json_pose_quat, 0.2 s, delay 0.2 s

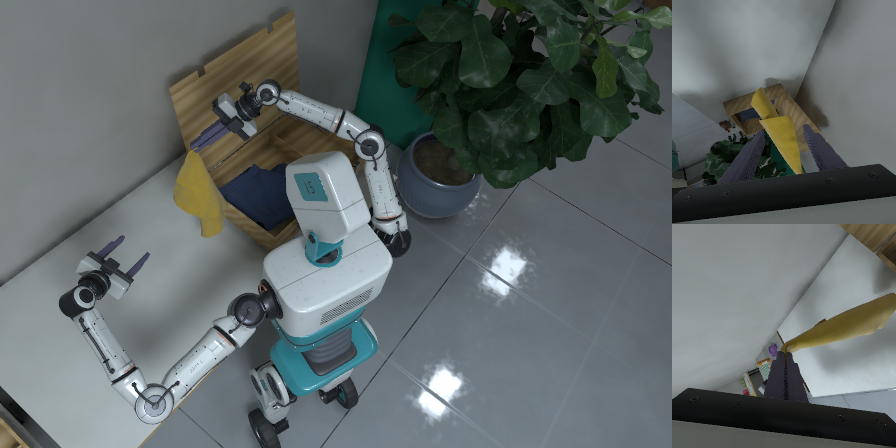R 494 164 1363, 18 76 -63, -42 -52 -75, 3. L 373 422 1190, 59 -66 -46, 80 50 33, 70. Base. Camera -505 532 2528, 42 -40 -82, -54 -83 13
{"right": {"position": [0.494, 0.164, 1.363], "rotation": [0.433, -0.870, 0.235, 0.011], "gripper": 0.003}, "left": {"position": [0.373, 0.422, 1.190], "rotation": [0.508, 0.488, 0.700, -0.120], "gripper": 0.070}, "base": [0.000, 0.000, 0.000]}

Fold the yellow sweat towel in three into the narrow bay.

{"right": {"position": [0.496, 0.165, 1.362], "rotation": [0.433, -0.848, 0.301, 0.045], "gripper": 0.000}, "left": {"position": [0.375, 0.405, 1.175], "rotation": [0.495, 0.400, 0.743, -0.208]}}
